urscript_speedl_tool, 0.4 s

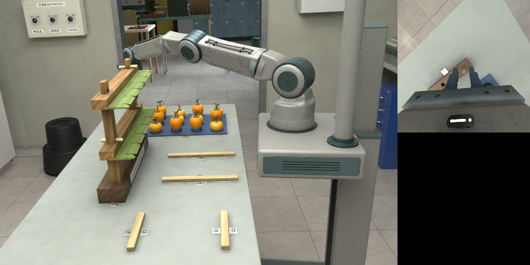R -325 497 1690, -16 98 12, 60 0 80, 25. Base. Camera 581, -2 36 93, 100 5 0

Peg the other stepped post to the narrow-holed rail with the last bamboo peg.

speedl(in_tool([-0.008, -0.001, 0.030, 0.00, 0.02, -0.02]), a=5)
rq_move(196)
set_base([0.000, 0.000, 0.000])
